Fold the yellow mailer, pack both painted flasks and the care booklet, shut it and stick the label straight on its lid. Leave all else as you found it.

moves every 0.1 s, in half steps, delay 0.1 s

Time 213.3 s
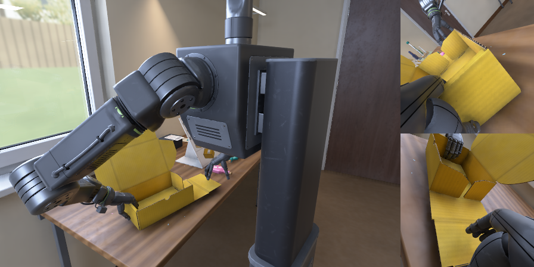C517 R526627488499599484400500507078t512493604i517583606m503585605r490586602l477585587e602531502 L440637431513599511425517436004t514469604i517453604m504452604r490451601l477451591e428559353

R545544547482538502500
R527534527490524501500
R511516511496512500500
R502504504
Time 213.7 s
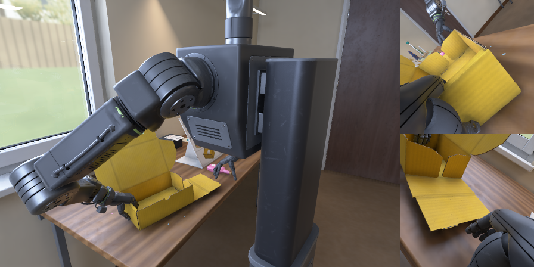C517 R533632496494597475404501526078t512493604i517583606m503585605r490586602l477585587e603532501 L440637431513599511425517436004t514469604i517453604m504452604r490451601l477451591e428559353

hold
hold
R487514490496502502500
R478528483492506503500
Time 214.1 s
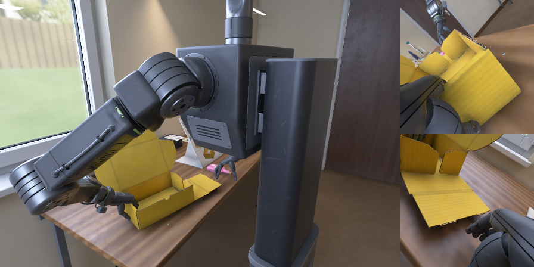C517 R533633496495597475404502528078t512493604i517583606m503585605r490586602l477585587e603533501 L440637431513599511425517436004t514469604i517453604m504452604r490451601l477451591e428559353

R474526481490506503500
R478514483490504503500
R485498490489500505500
R491490493491498507500
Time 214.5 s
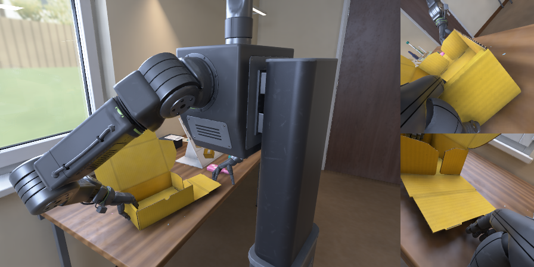C517 R530636493492595470405502530078t512493604i517583606m503585605r490586602l477585587e601537501 L440637431513599511425517436004t514469604i517453604m504452604r490451601l477451591e428559353

R494484497493494511500
R494482497496490514500 L502514496498500500500
R491480495504484519500 L504514498493500505500
R487478492510480521500i501504499 L504514498486500513500
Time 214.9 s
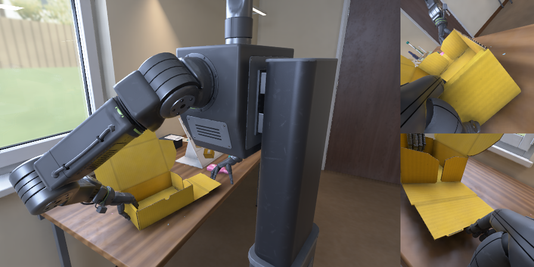C517 R528634493487593466404496527078t512493604i517582606m503585605r490586602l477585587e598534504 L440637431512599511425517436004t514469603i517453604m504452604r490451601l477451591e428559353

R481478488515474526500 L506514501482500518500
R477478487517470526500i502505498 L506514501479500522500e483480524
R470476484519470528500 L504514500479500522500
R466476480519470528500i503504498 L504512498479500522500
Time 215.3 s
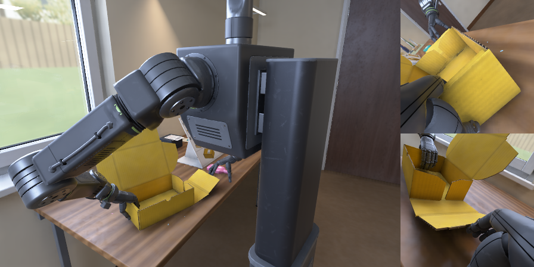C517 R525631492479593470402483514079t512493604i516584606m503585605r490586602l477585587e598534504 L440637432503600504424505435003t514469603i517453604m504453604r490451601l477451591e426557355

R462476477517470530500i502505498 L504512498480500520500
R462476477515470530500i500503499 L504512498482500518500
R460478477512470532500i499502499m501501500 L504512498488500513500
R460480479510472531500i499501500 L502512496493500507500
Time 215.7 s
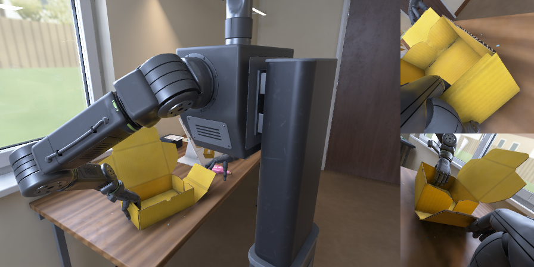C517 R519627489468591475406466495079t512493604i519585606m503585605r490586602l477585587e597535504 L440637432491599493424489436003t514469604i517454604m504453603r490452600l477452591e424554359

R472486485507478523500m501502500
hold
hold
hold
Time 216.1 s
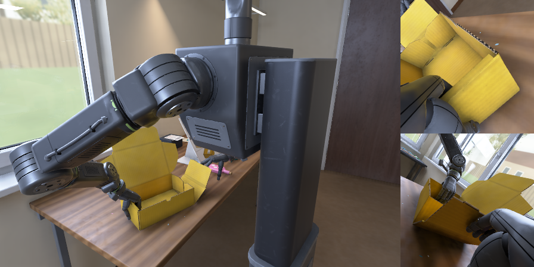C517 R514624486459587474414453480080t512493604i518585605m503586605r490586602l477585587e595538505 L440637432490599491424486436003t514469604i517454604m504453603r490452600l477453591e423553359

hold
R489492493503490510500
R478486485503480525500
R464484478502472534500
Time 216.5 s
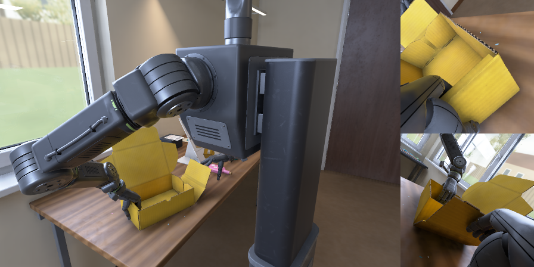C517 R513623486458587474415452479080t512493604i518586605m503586605r490586602l477585587e595538505 L440637432490599491424486436003t514469604i517454604m504453603r490452600l477453591e423553359

R457486473500472538500
R449494470497472540500m501500500
R445500467493472540500
R442504463490476535500m500499500
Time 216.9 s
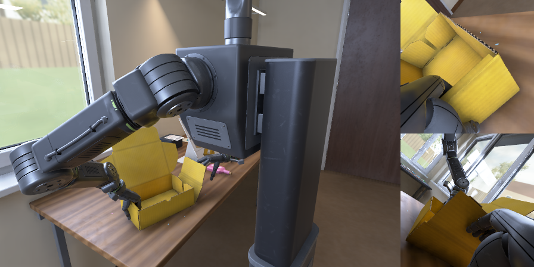C517 R505621481444575465433434466079t512493604i517584606m504586605r490586602l477585587e587547505 L440637432490599491424486436003t514469604i517454604m504453603r490452600l477453591e423553359

R442506459489480529500i501502499
R445500455492486519500
R447490452495490509500m499500500
R445480449502494498500
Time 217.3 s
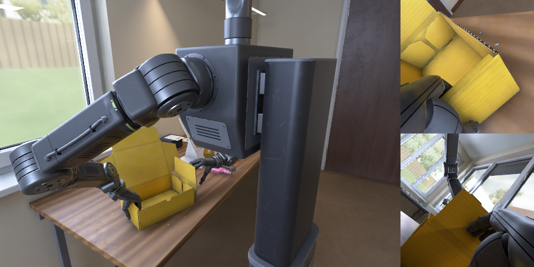C517 R495621474437563454449422463079t512493604i518585605m504586605r490586602l477585587e578555503 L440637432490599491424486436003t514469604i517454604m504453603r490452600l477453591e423553359

R444474449510494487500
R441480451519496476500
R445494453526498469500m500503500
R456518461528500463500i500499501m500502500
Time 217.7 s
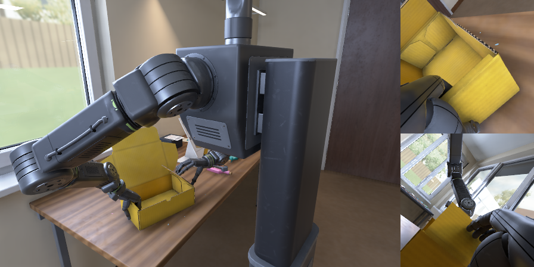C517 R486618466444570456444429457080t512493604i518586605m503585605r490586602l477585587e574553505 L440637432490599491424486436003t514469604i517454604m504453603r490452600l477453591e423553359

R469534472528500463500
R484532484521500474500
R493520493512500485500
Ri499500500
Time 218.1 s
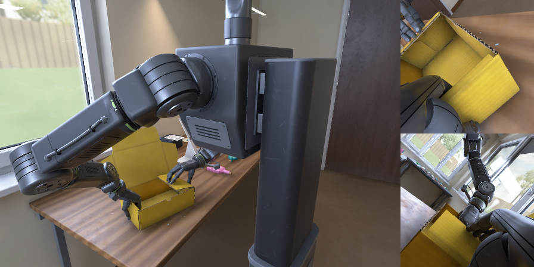C517 R482622462457584466434446449081t512493604i518586605m503586605r490586602l477585587e569552507 L440637432490599491424486436003t514469604i517454604m504453603r490452600l477453591e423553359

Ri499500500m501500500
Rt501501500
hold
R500508500i500497500m500495500r500496500l500499501
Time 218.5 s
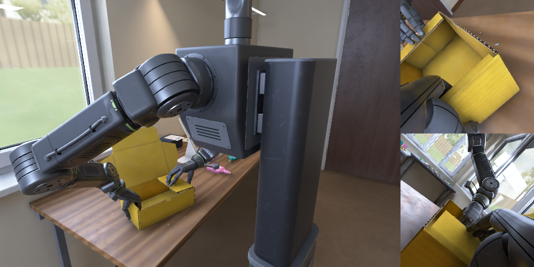C517 R482623462459586468432448448081t512492604i517586605m504587605r490586602l477585587e568551508 L440637432490599491424486436003t514469604i517454604m504453603r490452600l477453591e423553359

R500520504500498500500
R501528506502498498500i500496500m500494500r500496500l500498501
R501530506t500510502i500497501m500498500r500496500l500495502
R501522506504498496500t500512502i500497501
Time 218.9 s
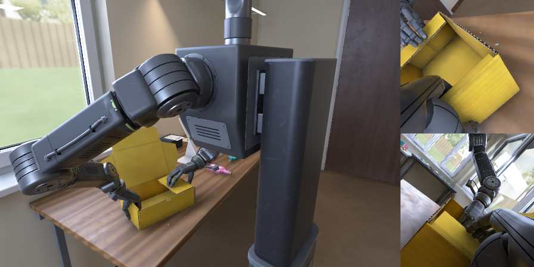C517 R481626463460586468433449447078t513492604i518583605m504583605r490582602l477583589e566553507 L440637432490599491424486436003t514469604i517454604m504453603r490452600l477453591e423553359

R502514504t499511502i500496501m499499501r500497500
Rt499508501m499497501l499501500
R498504498500500500500i500496501r500497500
R498502498m500498500r500499500
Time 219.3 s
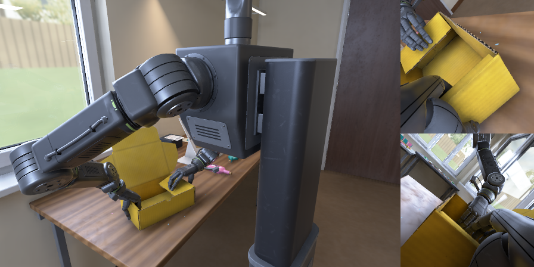C517 R482629464462587469432451445071t513499605i518582606m503582606r490579602l477578591e565553507 L440637432490599491424486436003t514469604i517454604m504453603r490452600l477453591e423553359

hold
hold
R500506500502500498500
R500512502502500496500t498506501
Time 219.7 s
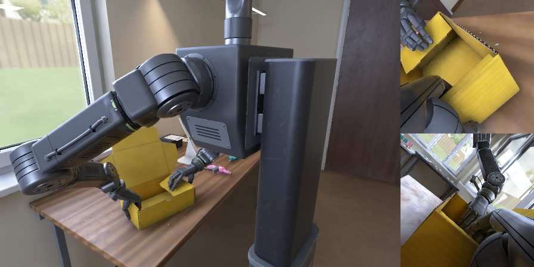C517 R482629464462587469432451446070t513498605i518581606m503581606r490578602l476579590e565553507 L440637432490599491424486436003t514469604i517454604m504453603r490452600l477453591e423553359

R500516504505500495500
R499518506507500493500i499497500r500499500
R499516506507500493500
R499514506507500491500t500503500
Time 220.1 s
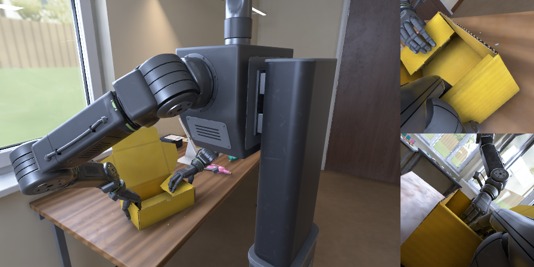C517 R482631465465589472430455444066t512502606i518580606m503581605r490578602l476579590e564553508 L440637432490599491424486436003t514469604i517454604m504453603r490452600l477453591e423553359

R499512506507500491500r500498500
R501510506509500489500l500499500
R502508504509500489500t501502500m500499500
R502508504509500489500t501502500i500498500l500499500
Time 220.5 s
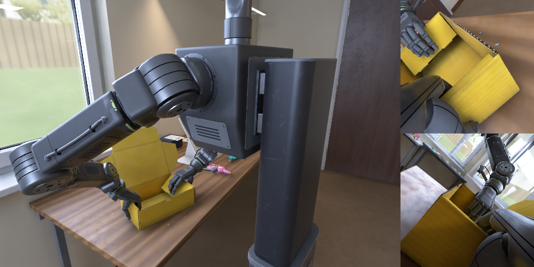C517 R482633466470592476428462442063t512505606i517580606m503581605r490578602l477578590e561551509 L440637432490599491424486436003t514469604i517454604m504453603r490452600l477453591e423553359

R501506506509500489500m500499500
R501506506510500487500t500502500i500498500m500498500
R503506506512500485500i500498500l500499501
R504506504512500485500
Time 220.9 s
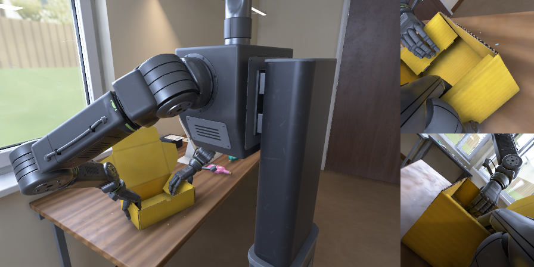C517 R483634467477595481426470440060t513507606i518579606m503579605r490577602l476578591e557547510 L440637432490599491424486436003t514469604i517453604m504453603r490452600l477453591e423553359

R504506502512502485500t500501500i500497500m500498500
Rt500502499l501499501
R502502502505500493500m500498500
Rt500502499i500497500m500497500l500498500
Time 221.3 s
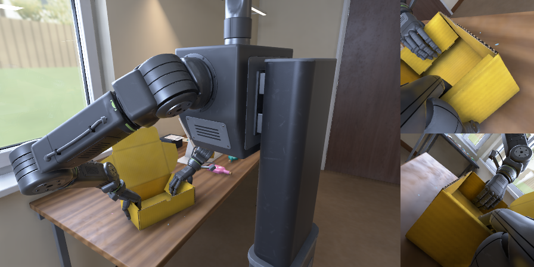C517 R483635467483597486424478439056t513509605i518577606m503578605r490577602l477576591e553544512 L440637432490599491424486436003t514469604i517453604m504453603r490452600l477453591e423553359

Rt500503500i500495500m500496500r499499500l500496500
R502500500500500500500t500504500i500494500m500495500l500496500
Rt500504500i500494500m500495500r500499500l500497500
Rt500504500i500494500m500495500r500499500l500497500
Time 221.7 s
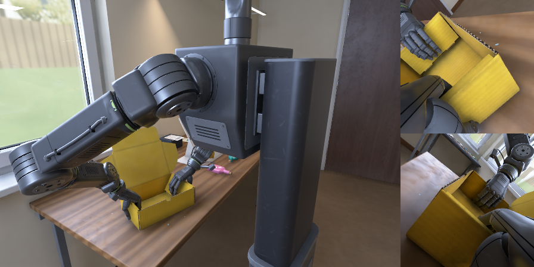C517 R483635467483598487424479439051t513512605i518575605m503575605r489576602l477572591e552544512 L440637432490599491424486436003t514469604i517453604m504453603r490452600l477453591e423553359

Ri500494500m500495500r500499500l500497500
Rt500505499i500493500m500494499r500499500l500497500 L502500500500500500500
Rt500506499i499492500m500494499r500498500l500497500
Rt500508498i499492499m500493499l500497500
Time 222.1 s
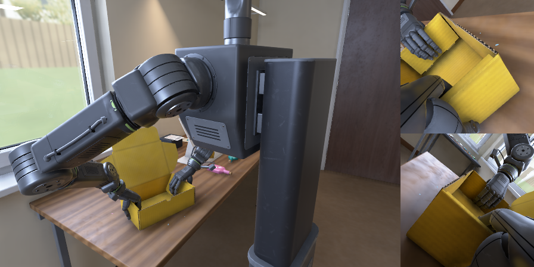C517 R483635467483598486424479439040t513517604i518570606m504570605r489575602l477568591e553544512 L440637432491599492424488436004t514469604i517453604m504453604r490452600l477453591e423553359

Rt500508498i500492499m500494499r500498500l500496500
Rt501510498i500492499m500494500r500498500l500496500
Rt501511498i500492500m500495500r500498500
Rt501513497i500492499m500495499r500498500l500497500
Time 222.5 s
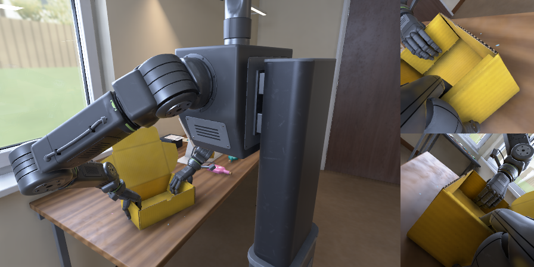C517 R484635468483598487424479439033t513519604i518564605m504565605r490572602l477563591e553544512 L440637432490599492424487436004t514469604i517453604m504453604r490452600l477453591e423553359

Rt501515496i500492499m500495499r500498500l500497500
Rt501517496i500492499m500495500r500497500l500497500
Rt502517496i500493499m500496500
Rt502519495i500493499m500496500r500497500l500498500
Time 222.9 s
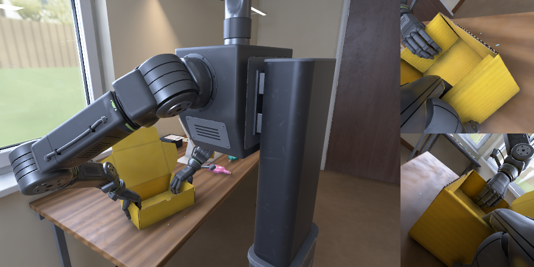C517 R484635468483598487424479439024t513523604i518559605m504560605r490569602l477560591e553544512 L440637432490599492424487436004t514469604i517453604m504453604r490452600l477453591e423553359

Rt502520493i500492498m500495499r500497500l500497500
R496498496502500496500t502522493i499491498r500497500l500497500
R496500496509500489500t502523492i499490498m500495499r500497500
R498502496512500483500r500497500l500499500
R500504498514500482500t503525490i500490497r500497500
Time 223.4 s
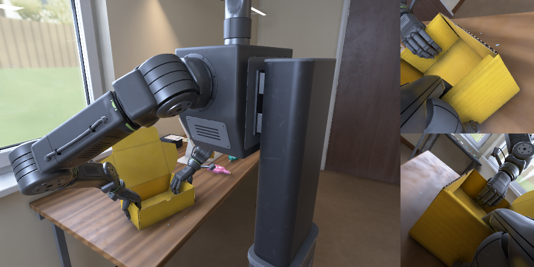C517 R484635468487599489423483439023t513523604i517558605m503559605r490565602l477558591e549541513 L440637432490599492424487436004t514469604i517453604m504453604r490452600l477453591e423553359

R502504498514500482500t503526490m500495499r500496500
R502504500516500482500t503527489i500489497m500494498r500496499
R506506503514500484500t504528488i500488497r500496499l500499500
Rt504528488i500487497r500496499
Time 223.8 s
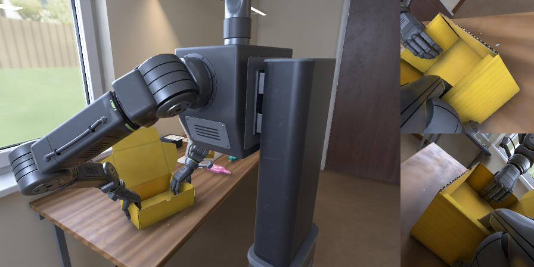C517 R484636468495600496422494438023t513523604i517558605m503559605r490561602l477557591e542537513 L440637432490599492424487436004t514469604i517453604m504453604r490452600l477453591e423553359

R507506505t504529487m500493498
Rt504530486i499485496m500492498l500499500
hold
Rt504531485i499484495m500491498l500498500
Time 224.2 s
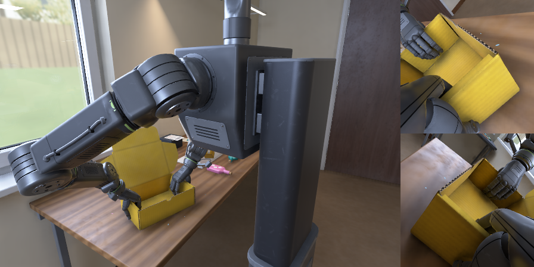C517 R484635468499600499422498437022t513524604i517559605m503560604r489560601l477557592e538534513 L440637432490599492424487436004t514469604i517453604m504453604r490452601l477453591e423553359

hold
Rt505533483i500482495m501490498r500497500 Lm500508496
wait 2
R504502502
R504500502r500496499l500498500
R504498502
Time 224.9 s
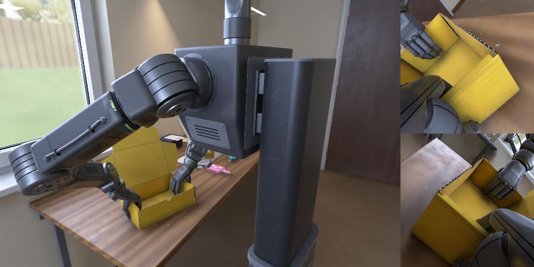C517 R484635468499600499422498437022t513525604i518559605m504560604r489560602l477557592e538534513 L440637432490599492424487436004t514469604i517453604m503453603r490452601l477453591e423553359

R504494502
hold
hold
hold
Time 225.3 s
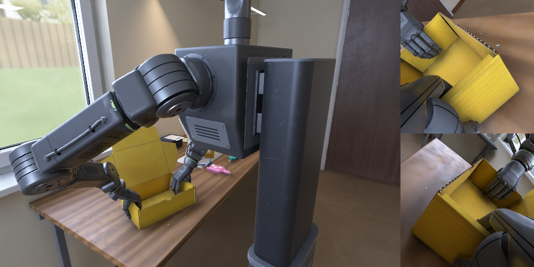C517 R484635468499600499422499437019t513526604i518557605m504558604r489559601l477556592e538533513 L440637432491599492424487436004t514469604i517453604m503452603r490452601l477453591e423553359

hold
hold
hold
Rt504531484i500485496m500493499r501497500l500498500
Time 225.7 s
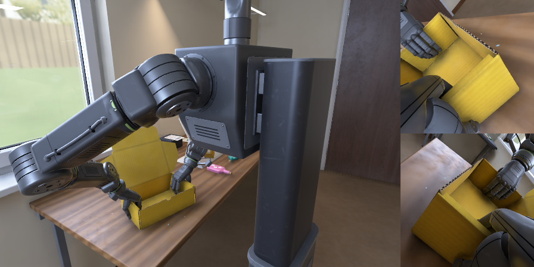C517 R484635468499600499422499437018t513526604i518557604m504557604r489558601l477556592e538533513 L440637432491599492424488436004t514469604i517453604m503452603r490452601l477453591e423553359

hold
hold
R504498500498500504500r500496499l500499500 L498502496
R506496503493500507500t504534482i498482495m500490498l500497499 L496504496
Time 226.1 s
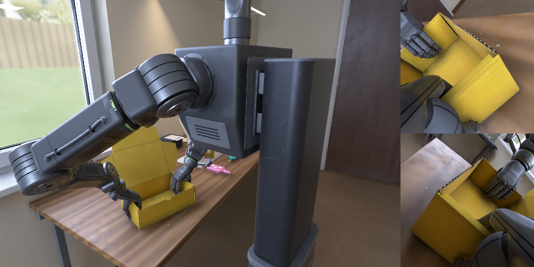C517 R484635468499600499422499438018t513526604i519556605m504557604r490558602l477555592e538533513 L440637432491599492424488436004t514469604i517453604m503452603r490452601l477453591e423553359

R510496503491500511500
R509494505490500513500 L497506494
R507496505490502513500t504533482i500483494m500491498r500496499 L495506493
R505496505490502513500
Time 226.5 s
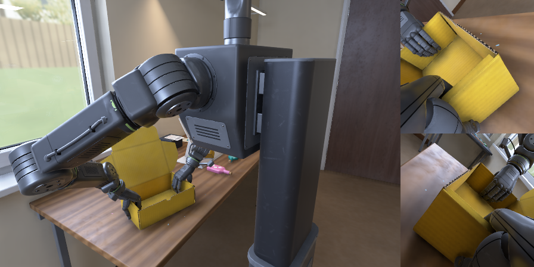C517 R485634469493600494423491438009t513531603i517553605m503553604r490555601l477554591e546537514 L440637432491599492424488436004t514468603i517453604m503452603r490451601l477452591e424553359

Rt504529484i500485495m500492498r500498500l500497500
R502494502495502505500
R502494502496502504500t504530483 Lt504469483i499518492m501510496
Rr500498500l500497500
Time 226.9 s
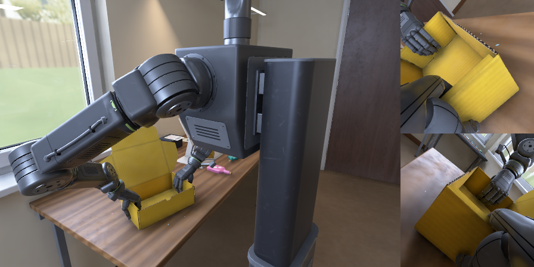C517 R486634469490599492423487437005t513532603i518550605m503551605r490553601l476553591e549538514 L440637432491599492424488436004t514468603i517452604m503452604r490451601l477452591e424553359

hold
Rr500498500l501496499
hold
L499508492
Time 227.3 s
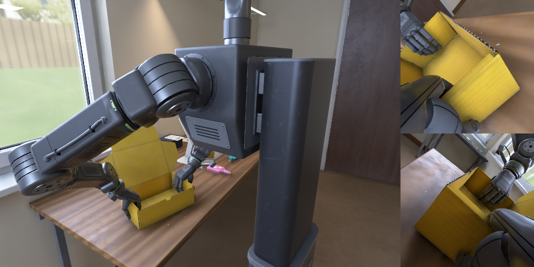C517 R486634469490599491424487437005t513532603i518550605m503550605r490552601l476552591e548538514 L440637432491599492424488436004t514468604i520452605m505452604r490451601l477452591e423553359

Rt504531482i499486494m501493497r500498500l500498500
hold
R500496500t502524488i500490496m500495498l500499500
R498500498t501518492i500494498m500497499 Li497519491r500503499l500501500
R498506498t500514495i500496499m500499500r500499500
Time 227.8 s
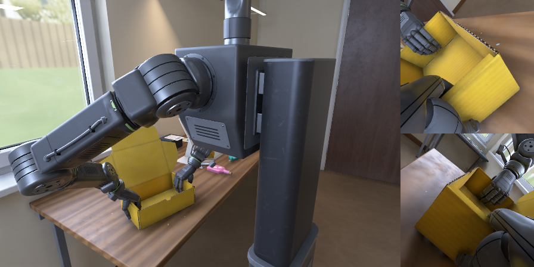C517 R486634469490599491424487437004t513532603i518549605m503549605r490550601l477552591e548538514 L440637432491599492424488436004t514468604i520452605m505452604r490451601l477452591e423553359

R496512498t500512496i500498499l500499500
R496514498t500510497i500499500m500499500
R496514496t500509497
R496520496t500508497i500500501m499500500
